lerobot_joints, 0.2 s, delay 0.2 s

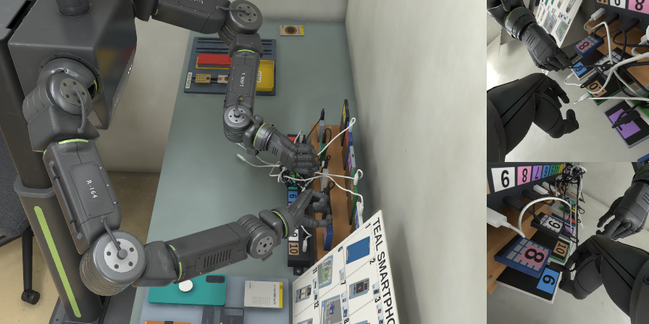R joints 44 55 -71 95 -129 -10 115, 602 -175 150, 96 9 -25, -6 99 12, 0, tips 13 30 91, 16 45 92, 5 36 59, -9 34 53, -18 33 47. L joints 70 18 -104 102 -24 -65 18, 567 -56 196, 96 23 -14, -23 97 0, 6, tips 14 -26 90, 15 -53 92, 5 -37 62, -9 -34 55, -18 -32 50. Torso joints 791. Base. Camera 492 -991 1109, -7 70 -71, 99 11 0
{"right_j1.pos": 43.5, "right_j2.pos": 54.9, "right_j3.pos": -70.7, "right_j4.pos": 95.5, "right_j5.pos": -128.5, "right_j6.pos": -9.8, "right_j7.pos": 114.8, "right_grip.pos": 0, "right_thumb_x.pos": 13.3, "right_thumb_y.pos": 29.9, "right_thumb_z.pos": 90.7, "right_index_x.pos": 15.7, "right_index_y.pos": 44.6, "right_index_z.pos": 91.9, "right_middle_x.pos": 5.1, "right_middle_y.pos": 36.2, "right_middle_z.pos": 59.0, "right_ring_x.pos": -8.7, "right_ring_y.pos": 33.5, "right_ring_z.pos": 52.9, "right_little_x.pos": -18.2, "right_little_y.pos": 33.2, "right_little_z.pos": 47.0, "left_j1.pos": 69.7, "left_j2.pos": 17.8, "left_j3.pos": -104.3, "left_j4.pos": 102.2, "left_j5.pos": -23.8, "left_j6.pos": -65.4, "left_j7.pos": 18.2, "left_grip.pos": 7, "left_thumb_x.pos": 14.2, "left_thumb_y.pos": -26.4, "left_thumb_z.pos": 90.5, "left_index_x.pos": 15.1, "left_index_y.pos": -52.9, "left_index_z.pos": 92.1, "left_middle_x.pos": 5.0, "left_middle_y.pos": -36.6, "left_middle_z.pos": 62.1, "left_ring_x.pos": -8.7, "left_ring_y.pos": -34.1, "left_ring_z.pos": 55.5, "left_little_x.pos": -18.3, "left_little_y.pos": -32.5, "left_little_z.pos": 49.9, "t1.pos": 791.5, "forward.pos": 0.0, "left.pos": 0.0, "turn_left.pos": 0.0}

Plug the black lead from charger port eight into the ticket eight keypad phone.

{"right_j1.pos": 44.5, "right_j2.pos": 54.6, "right_j3.pos": -73.2, "right_j4.pos": 93.5, "right_j5.pos": -129.2, "right_j6.pos": -11.8, "right_j7.pos": 116.0, "right_grip.pos": 0, "right_thumb_x.pos": 15.5, "right_thumb_y.pos": 41.3, "right_thumb_z.pos": 84.2, "right_index_x.pos": 18.1, "right_index_y.pos": 33.4, "right_index_z.pos": 85.0, "right_middle_x.pos": 5.1, "right_middle_y.pos": 37.3, "right_middle_z.pos": 58.0, "right_ring_x.pos": -8.7, "right_ring_y.pos": 34.4, "right_ring_z.pos": 51.9, "right_little_x.pos": -17.7, "right_little_y.pos": 33.1, "right_little_z.pos": 47.5, "left_j1.pos": 69.8, "left_j2.pos": 17.7, "left_j3.pos": -104.3, "left_j4.pos": 101.9, "left_j5.pos": -23.6, "left_j6.pos": -65.1, "left_j7.pos": 18.3, "left_grip.pos": 7, "left_thumb_x.pos": 14.2, "left_thumb_y.pos": -26.1, "left_thumb_z.pos": 90.4, "left_index_x.pos": 15.0, "left_index_y.pos": -53.3, "left_index_z.pos": 91.4, "left_middle_x.pos": 4.7, "left_middle_y.pos": -36.7, "left_middle_z.pos": 62.0, "left_ring_x.pos": -8.8, "left_ring_y.pos": -34.5, "left_ring_z.pos": 54.7, "left_little_x.pos": -17.7, "left_little_y.pos": -32.6, "left_little_z.pos": 49.3, "t1.pos": 790.9, "forward.pos": -0.1, "left.pos": -0.2, "turn_left.pos": 0.0}
